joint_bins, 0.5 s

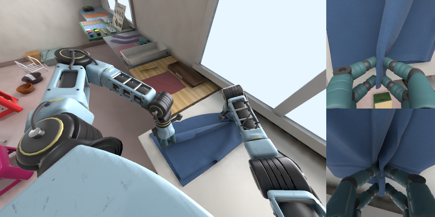R joints 57 -8 -44 46 5 -93 -37, 628 -83 34, 30 -35 -89, 36 91 -23, 1, tips 19 -6 132, 19 11 132, -19 11 131, -19 -7 132. L joints 97 62 -113 143 -94 69 -32, 274 143 75, -10 -17 -98, -36 -91 19, 1, tips 18 7 129, 19 -10 129, -19 -11 129, -19 6 130. Torso joints 627. Base. Head 35 52. Camera 115 45 560, 50 35 -79, 57 -82 0

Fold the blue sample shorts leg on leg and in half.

128 128 130 126 129 130 128 0 128 128 128 128 128 128 128 128 128 128 128 128 116 152 116 119 111 115 97 0 128 128 128 128 128 128 128 128 128 128 128 128 128 128 128 128 128 128
